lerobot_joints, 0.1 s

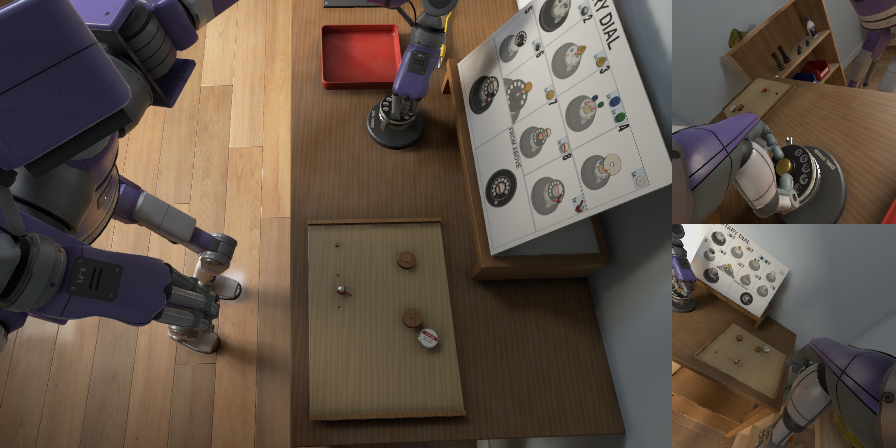R joints -22 114 116 134 114 -101 60, 311 -181 1202, 0 0 -100, 97 25 0, 96, tips 15 -12 123, 21 106 124, 4 106 125, -13 107 122. L joints 133 67 -114 73 136 -80 -93, 491 373 927, 0 1 -100, 1 100 1, 12, tips 18 -27 107, 18 -65 108, 6 -43 72, -10 -41 63. Torso joints 382. Base. Camera 531 -255 1732, -10 39 -92, 95 30 2
{"right_j1.pos": -22.1, "right_j2.pos": 113.6, "right_j3.pos": 116.3, "right_j4.pos": 133.7, "right_j5.pos": 113.7, "right_j6.pos": -101.0, "right_j7.pos": 60.1, "right_grip.pos": 100, "right_thumb_x.pos": 15.0, "right_thumb_y.pos": -12.0, "right_thumb_z.pos": 123.1, "right_index_x.pos": 21.1, "right_index_y.pos": 105.6, "right_index_z.pos": 124.2, "right_middle_x.pos": 4.0, "right_middle_y.pos": 106.3, "right_middle_z.pos": 125.3, "right_ring_x.pos": -12.5, "right_ring_y.pos": 106.7, "right_ring_z.pos": 121.6, "left_j1.pos": 133.2, "left_j2.pos": 66.8, "left_j3.pos": -113.8, "left_j4.pos": 73.1, "left_j5.pos": 135.6, "left_j6.pos": -80.1, "left_j7.pos": -92.6, "left_grip.pos": 12, "left_thumb_x.pos": 17.6, "left_thumb_y.pos": -27.5, "left_thumb_z.pos": 106.9, "left_index_x.pos": 17.8, "left_index_y.pos": -65.3, "left_index_z.pos": 108.1, "left_middle_x.pos": 6.0, "left_middle_y.pos": -43.1, "left_middle_z.pos": 71.7, "left_ring_x.pos": -9.7, "left_ring_y.pos": -41.3, "left_ring_z.pos": 62.9, "t1.pos": 381.8, "forward.pos": 0.0, "left.pos": 0.0, "turn_left.pos": 0.0}

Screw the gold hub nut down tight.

{"right_j1.pos": -22.0, "right_j2.pos": 113.7, "right_j3.pos": 116.2, "right_j4.pos": 133.6, "right_j5.pos": 113.7, "right_j6.pos": -101.0, "right_j7.pos": 60.1, "right_grip.pos": 100, "right_thumb_x.pos": 14.9, "right_thumb_y.pos": -12.0, "right_thumb_z.pos": 123.1, "right_index_x.pos": 21.1, "right_index_y.pos": 105.6, "right_index_z.pos": 124.2, "right_middle_x.pos": 3.9, "right_middle_y.pos": 106.3, "right_middle_z.pos": 125.3, "right_ring_x.pos": -12.6, "right_ring_y.pos": 106.7, "right_ring_z.pos": 121.6, "left_j1.pos": 137.0, "left_j2.pos": 76.4, "left_j3.pos": -115.1, "left_j4.pos": 86.7, "left_j5.pos": 127.7, "left_j6.pos": -63.1, "left_j7.pos": -65.4, "left_grip.pos": 13, "left_thumb_x.pos": 17.5, "left_thumb_y.pos": -27.1, "left_thumb_z.pos": 106.9, "left_index_x.pos": 17.8, "left_index_y.pos": -65.3, "left_index_z.pos": 108.1, "left_middle_x.pos": 6.0, "left_middle_y.pos": -43.2, "left_middle_z.pos": 73.8, "left_ring_x.pos": -9.8, "left_ring_y.pos": -40.3, "left_ring_z.pos": 65.9, "t1.pos": 381.8, "forward.pos": -0.1, "left.pos": 0.1, "turn_left.pos": 0.0}
